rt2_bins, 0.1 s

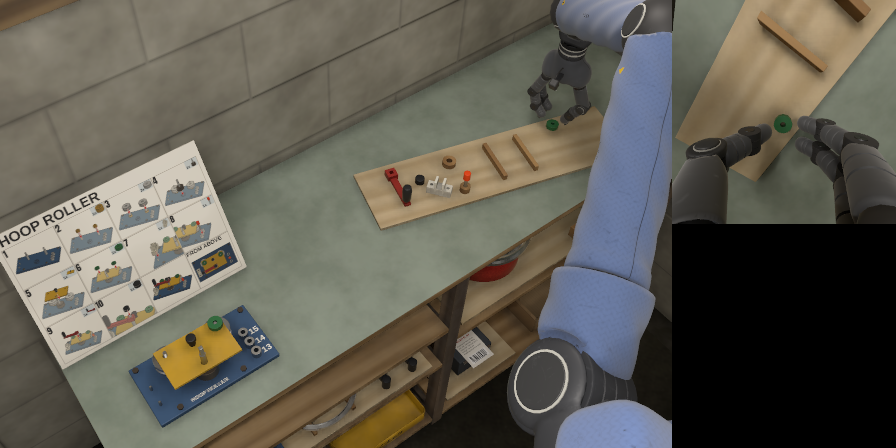R -156 -1143 63, 0 0 -100, 77 -63 0, 31, tips 0 -28 176, 15 27 178, -15 26 178. Base. Camera 376 228 1407, 0 -62 -79, -100 2 -2

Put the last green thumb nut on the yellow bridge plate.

0 128 129 124 128 128 129 203 128 128 128 128 128 128 128 128 128 128 128 128
